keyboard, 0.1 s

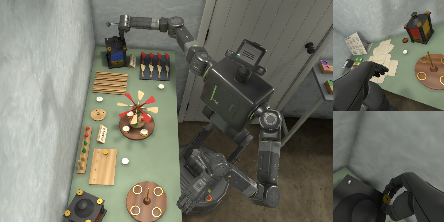R -159 1344 1533, 0 100 0, -16 0 99, 16, tips 14 31 124, 24 62 125, 6 62 124, -10 41 58, -21 41 53. L 223 1234 433, 0 100 0, 74 0 67, 96, tips 15 12 123, 21 -106 124, 4 -106 125, -13 -107 122, -28 -104 102. Base. Camera 1521, 8 81 57, 99 -10 0

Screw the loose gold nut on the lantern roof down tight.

R> a1 f1 e9 x14 thumb -1 -8 3 index 1 5 2 middle 0 3 1 little 0 -1 1
